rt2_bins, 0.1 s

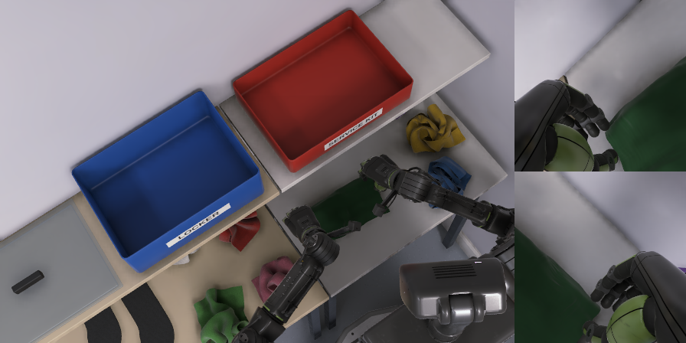R 461 -181 49, 11 0 -99, 99 13 11, 23, tips 15 28 124, 21 66 125, 4 66 125, -12 67 122, -28 68 109. L 461 35 49, 10 -1 -99, -99 13 -10, 22, tips 15 -28 124, 21 -65 125, 4 -66 126, -12 -66 122, -28 -69 109. Base. Camera -57 321 1932, 36 -13 -92, -55 -83 -10

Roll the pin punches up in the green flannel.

0 128 128 127 128 128 128 193 128 128 128 128 128 128 128 128 128 128 128 128 128 128 128 128 128 127 128 128 128 195 128 128 128 128 128 128 128 128 128 128 128 128 128 128 128 128 128 128
